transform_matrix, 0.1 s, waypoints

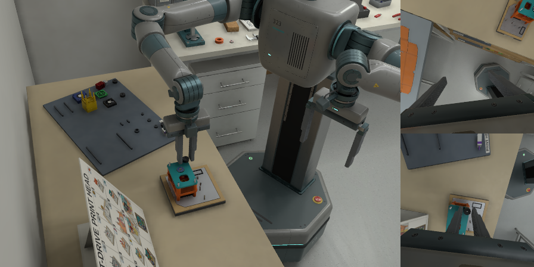R 633 -5 102, 0 -1 -100, -90 44 0, 27. L 454 347 251, 0 0 -100, 0 -100 0, 128. Base. Camera 1342 647 1043, -58 -49 -66, -67 74 4
right matrix: -0.443 -0.897 -0.002 0.633 -0.897 0.443 -0.007 -0.005 0.008 -0.001 -1.000 0.102; gripper: 0.027
left matrix: 1.000 0.001 -0.003 0.454 0.001 -1.000 0.000 0.347 -0.003 0.000 -1.000 0.251; gripper: 0.128
base: 0.000 0.000 0.000

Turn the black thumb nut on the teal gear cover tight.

right matrix: 0.380 -0.925 0.003 0.633 -0.925 -0.380 -0.008 -0.005 0.008 0.001 -1.000 0.102
left matrix: 1.000 0.001 -0.002 0.454 0.001 -1.000 0.001 0.348 -0.002 -0.001 -1.000 0.250
